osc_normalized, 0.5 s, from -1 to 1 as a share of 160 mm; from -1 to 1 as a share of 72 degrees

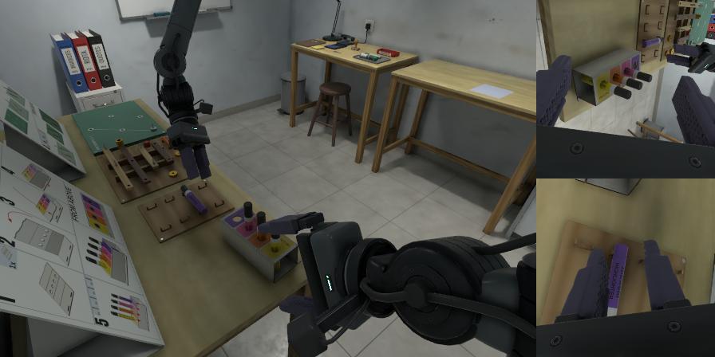R 167 -369 901, 10 71 -70, 79 37 49, 34. L 198 37 1005, 19 -79 -59, -7 -61 79, 94. Base. Camera 348 253 1332, -42 -69 -58, -85 52 -1

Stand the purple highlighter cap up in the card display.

[0.134, -0.269, -0.158, 0.023, 0.373, -0.207, 0.27, 0.000, 0.000, 0.000, 0.000, 0.000, 0.000, -0.99, 0.000, 0.000, 0.000]
